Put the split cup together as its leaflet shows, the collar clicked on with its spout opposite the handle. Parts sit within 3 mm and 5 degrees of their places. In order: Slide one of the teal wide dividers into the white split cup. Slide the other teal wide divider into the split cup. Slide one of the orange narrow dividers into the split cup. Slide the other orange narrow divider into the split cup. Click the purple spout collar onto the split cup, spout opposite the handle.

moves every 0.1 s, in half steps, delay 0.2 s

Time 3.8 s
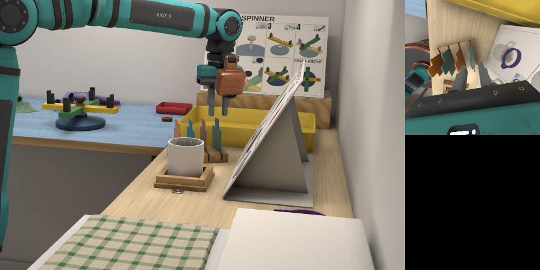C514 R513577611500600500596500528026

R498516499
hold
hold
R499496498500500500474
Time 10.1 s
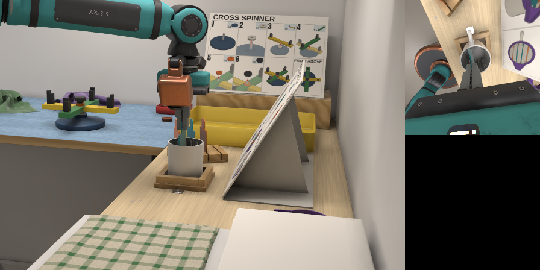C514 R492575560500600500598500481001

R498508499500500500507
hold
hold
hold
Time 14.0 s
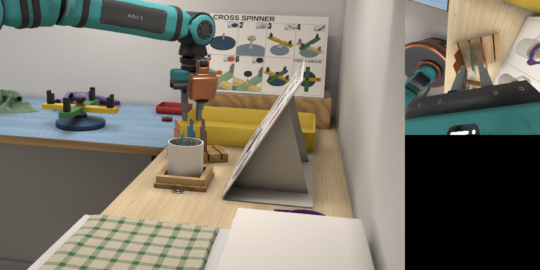C514 R496579606500600500596500528026

hold
hold
R499498498500500500474
hold
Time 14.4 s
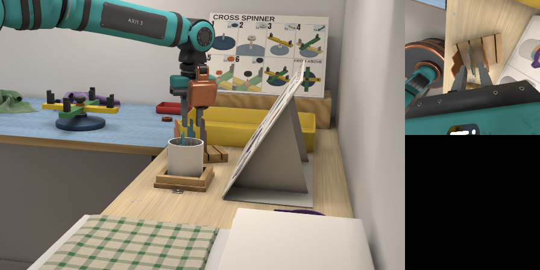C514 R496582606500600500596500528026

hold
hold
hold
hold
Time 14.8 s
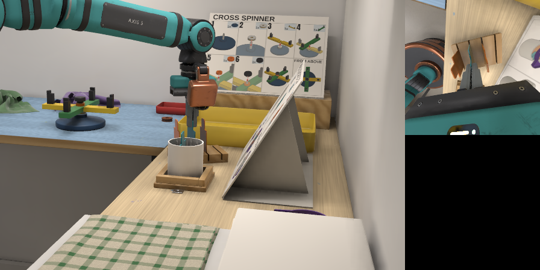C514 R496582606500600500596500528001

R497482497
R497464497
R499430498
R499406498
R498386493
R497380482
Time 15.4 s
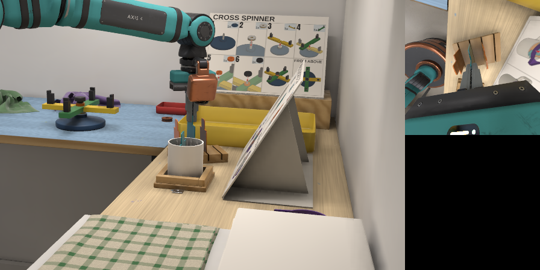C514 R496577606500600500596500528001

R497388458500510500500
R499404429500520500500
R498432402500532500500
R497454385500536500500
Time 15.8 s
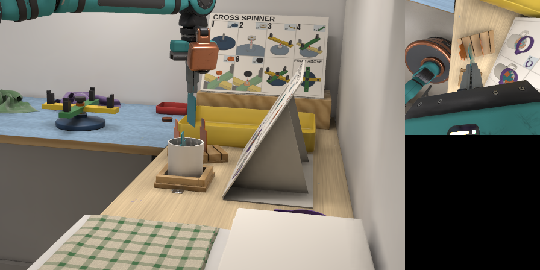C514 R496557603500600500596500527001

R495478378500540500500
R496494374500540500500
R496508374498540499500
R497520379498536499500
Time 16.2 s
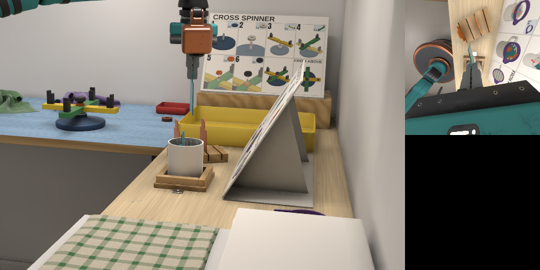C514 R496548585500600500600500507001

R499536400498528499500
R498548427
R499548458498506499500
R497536481
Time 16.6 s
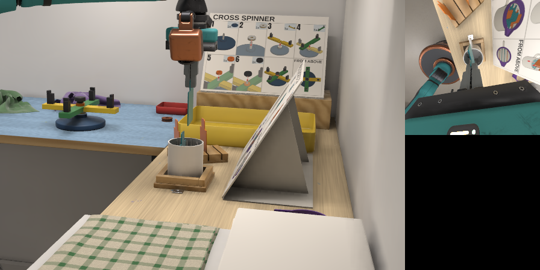C514 R496551564500600501599500484001

R498518493
hold
R498500499
hold
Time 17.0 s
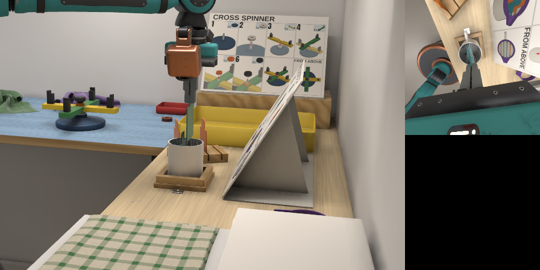C514 R496558559500600500598500482001

hold
hold
hold
R498500501
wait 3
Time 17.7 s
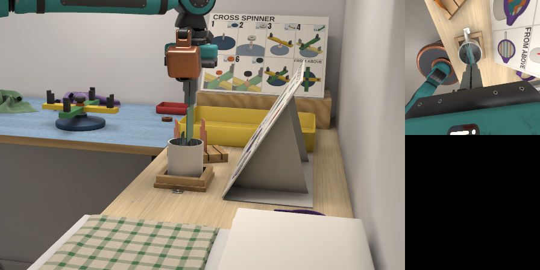C514 R496558559500600500598500482001

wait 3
R499498498
R497502497500502500500
R497506497
R496508499500504500500
R498508499
R498510499
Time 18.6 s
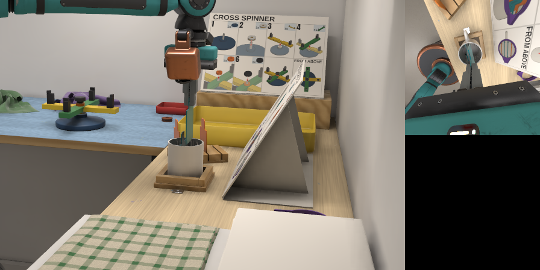C514 R495559559500600500598500481001

R498510499
R498508499
R498506499
hold
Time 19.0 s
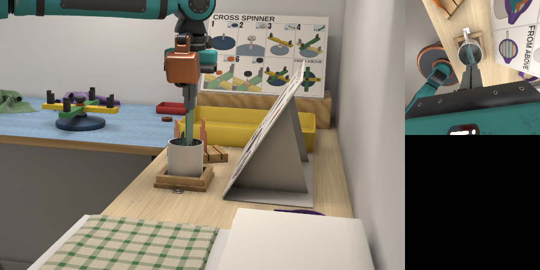C514 R495561559500600500598500480001

hold
hold
R498512499
R498530499
R498552499
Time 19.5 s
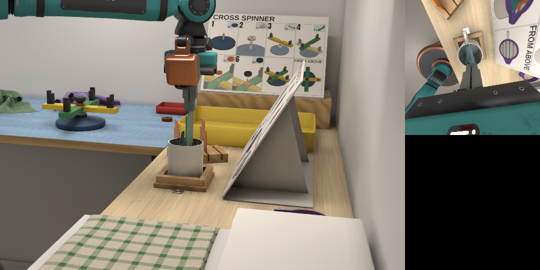C514 R495562559500600500598500480001

R499564498
R499566498
R498560499
R498544499
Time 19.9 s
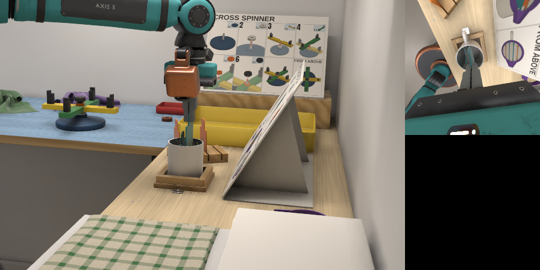C514 R496570559500600500598500480001

R496528499500500500510
R498512499500500500507
hold
R498500499
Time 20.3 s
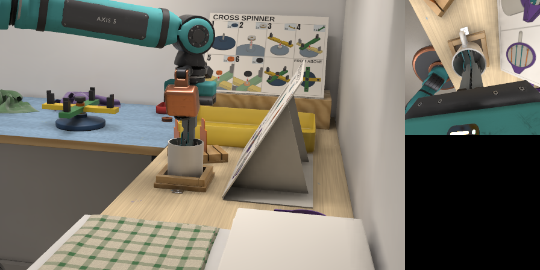C514 R496579559500600500598500480002

hold
hold
hold
R498484499
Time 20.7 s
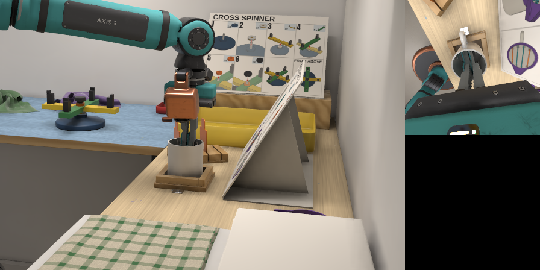C514 R495580559500600500598500480006

R498466501
R500438508501496498500
R504422524501492498520
R510426555500484500500
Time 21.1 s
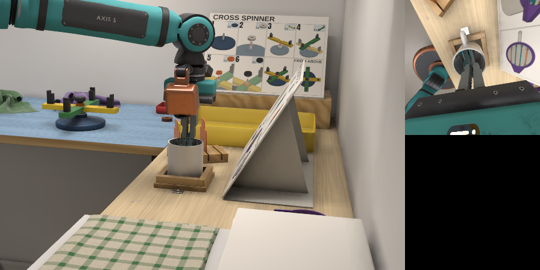C514 R495578559500600500598500480006

R515448587500474500500
R521474610500468500500
R520488620500466500500
R520498620502466501500
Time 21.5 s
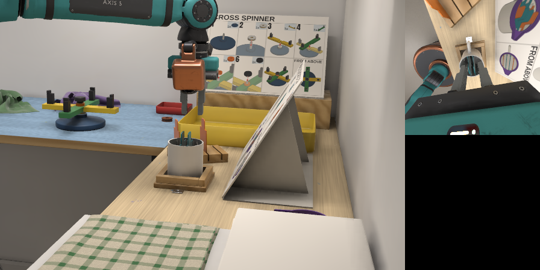C514 R497566567500600500599500488026

R520502620502466501500
R521510618502464501500
R520520614502466501500
R515534596502472501500
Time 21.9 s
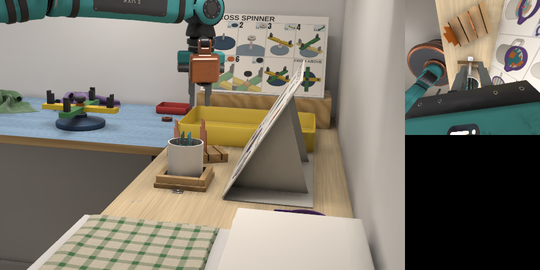C514 R502565591500600499599500512026

R511542572502482501500
R505540543502490501500
R503532519
hold
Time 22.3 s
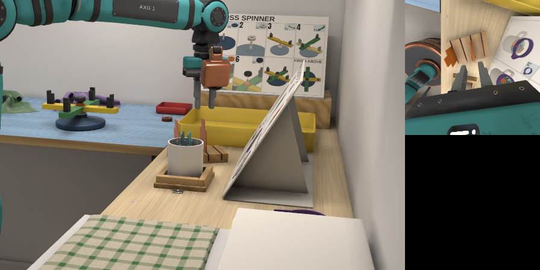C514 R504570606500600499596501527026

R498506499501500498500
hold
hold
hold
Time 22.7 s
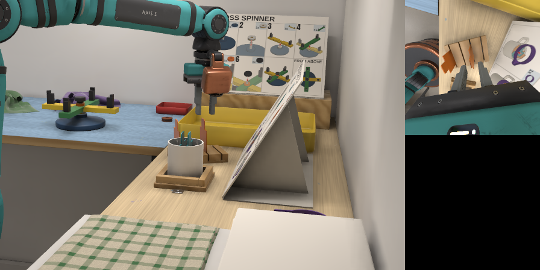C514 R505575609500600500596500528026

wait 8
R499506498
R499516498
R499528498
R498534499
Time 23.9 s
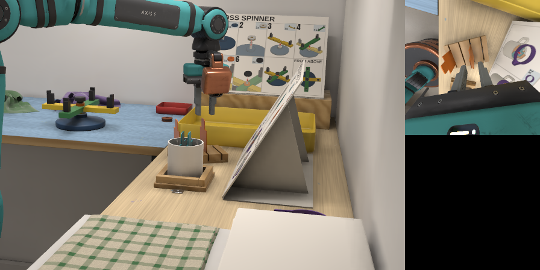C514 R505575609500600500596500528026

R498532499
R498522499
R499510498
hold
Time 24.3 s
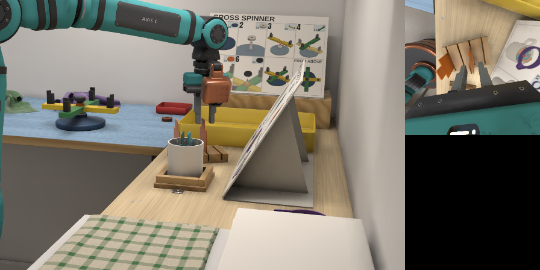C514 R505581609500600500596500528026

hold
R499498498500500500474
hold
hold
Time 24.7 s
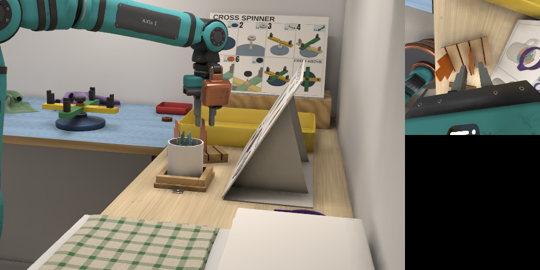C514 R505582609500600500596500528026

hold
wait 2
R496482499
R496462499
R499426498
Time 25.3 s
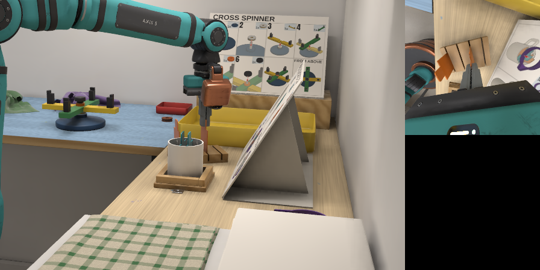C514 R505582609500600500596500528001

R499400496
R497380489
R489376478500502500500
R481388451500512500500
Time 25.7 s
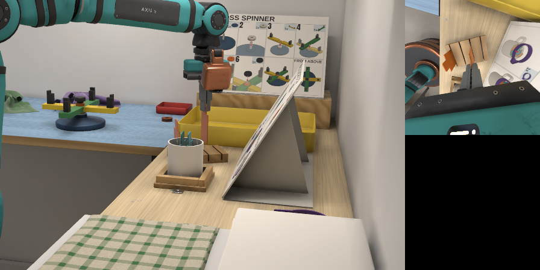C514 R505570608500600500596500528001

R472408423500522500500
R463436396500532500500
R458460384500536500500
R455480377500538500500
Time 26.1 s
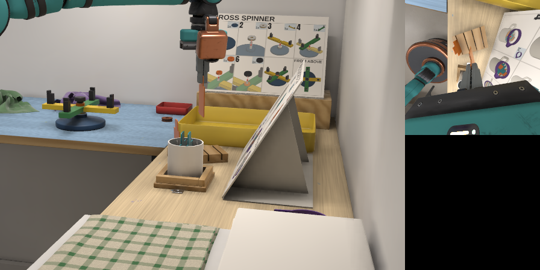C514 R502551599500600500598500520001

R456494375500538500500
R456506375500538500500
R457518380499536502500
R464534400498526501500
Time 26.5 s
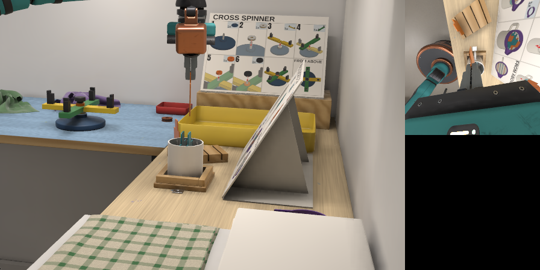C514 R494548578500600500600500497001

R472548423498516501500
R483548456
R491538479
R497520495
